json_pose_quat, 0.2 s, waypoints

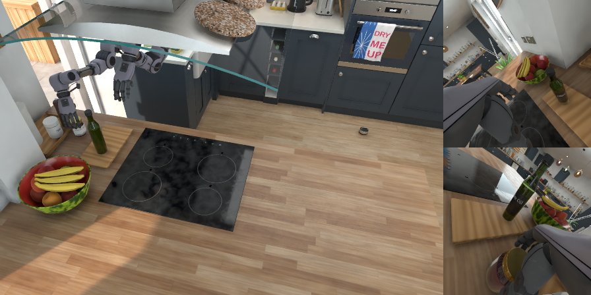R 643 -192 89, 0 -1 -100, 71 71 -1, 80, tips 15 -1 124, 25 94 126, 5 94 125, -15 94 121, -37 90 109. L 615 155 347, 0 0 -100, -100 0 0, 96, tips 15 12 123, 26 -105 124, 5 -106 125, -16 -106 122, -40 -102 103. Base. Camera 1614 1001 1192, -67 -25 -70, -35 94 0
{"right": {"position": [0.643, -0.192, 0.089], "rotation": [0.000, 0.383, 0.924, -0.003], "gripper": 0.080, "thumb": [0.015, -0.001, 0.124], "index": [0.025, 0.094, 0.126], "middle": [0.005, 0.094, 0.125], "ring": [-0.015, 0.094, 0.121], "little": [-0.037, 0.090, 0.109]}, "left": {"position": [0.615, 0.155, 0.347], "rotation": [0.000, -0.707, 0.707, 0.000], "gripper": 0.096, "thumb": [0.015, 0.012, 0.123], "index": [0.026, -0.105, 0.124], "middle": [0.005, -0.106, 0.125], "ring": [-0.016, -0.106, 0.122], "little": [-0.040, -0.102, 0.103]}, "base": [0.000, 0.000, 0.000]}

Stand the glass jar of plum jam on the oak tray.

{"right": {"position": [0.643, -0.192, 0.090], "rotation": [0.001, 0.388, 0.922, 0.001], "gripper": 0.049, "thumb": [0.015, 0.015, 0.124], "index": [0.023, 0.079, 0.126], "middle": [0.005, 0.079, 0.125], "ring": [-0.014, 0.079, 0.121], "little": [-0.035, 0.076, 0.110]}}
